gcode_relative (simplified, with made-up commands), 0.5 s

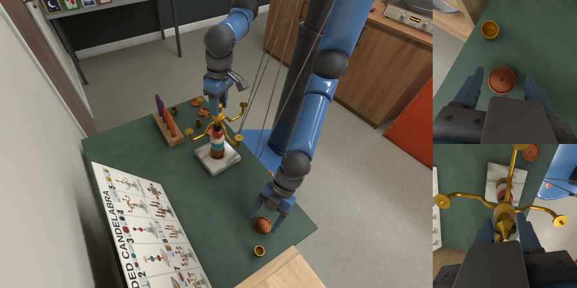R 482 154 1017, 0 0 -100, -90 -44 0, 40. L 505 480 797, 44 16 -88, 34 -94 0, 68. Base. Camera 783 639 1519, -33 -55 -77, -86 51 0

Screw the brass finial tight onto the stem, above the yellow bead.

T1 G91 G1 X-0.3 Y0.0 Z-0.1 A-0.5 B0.1 C56.2 S40.2
